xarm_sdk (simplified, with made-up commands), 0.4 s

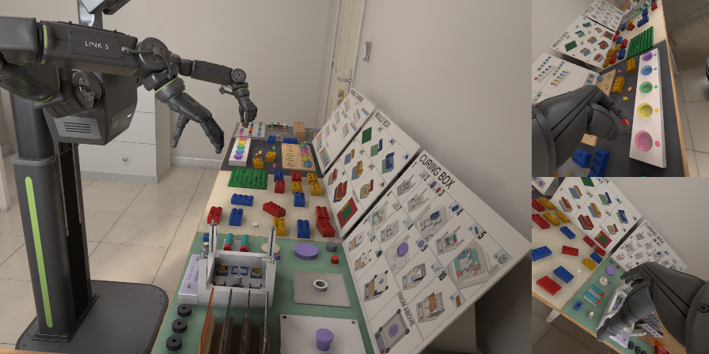R 397 -312 245, 0 0 -100, 100 0 0, 81, tips 13 -10 103, 18 89 104, 3 90 105, -11 90 102, -24 88 86. L 456 509 91, 1 -1 -100, -60 80 -1, 3, tips 12 -28 105, 13 -50 106, 6 -36 60, -8 -34 53, -17 -33 48. Base. Camera 545 -1159 515, 1 93 -36, 100 2 8
right.set_servo_cartesian([396.8, -311.8, 245.2, -179.9, -0.1, 90.0])
right.set_gripper_position(850)
right.move_thumb(12.5, -10.4, 103.3)
right.move_index(17.8, 89.0, 104.3)
right.move_middle(3.3, 89.6, 105.3)
right.move_ring(-10.6, 89.9, 102.2)
right.move_little(-23.7, 87.8, 85.8)
left.set_servo_cartesian([456.4, 509.0, 91.4, -179.4, 0.0, -143.3])
left.set_gripper_position(30)
left.move_thumb(12.0, -27.9, 104.7)
left.move_index(13.1, -50.1, 105.5)
left.move_middle(5.6, -36.5, 59.5)
left.move_ring(-7.9, -33.9, 52.9)
left.move_little(-17.5, -33.0, 48.1)
base.move(0.0, 0.0, 0.0)

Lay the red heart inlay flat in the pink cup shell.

right.set_servo_cartesian([396.9, -312.1, 245.0, -179.9, -0.1, 90.0])
left.set_servo_cartesian([449.8, 528.4, 72.1, -180.0, 0.0, -145.8])
left.set_gripper_position(0)
left.move_thumb(11.9, -31.2, 103.8)
left.move_index(14.0, -46.8, 105.3)
left.move_middle(5.5, -36.3, 60.0)
left.move_ring(-7.9, -33.9, 52.6)
left.move_little(-17.3, -32.9, 48.1)
base.move(0.0, -0.1, 0.0)
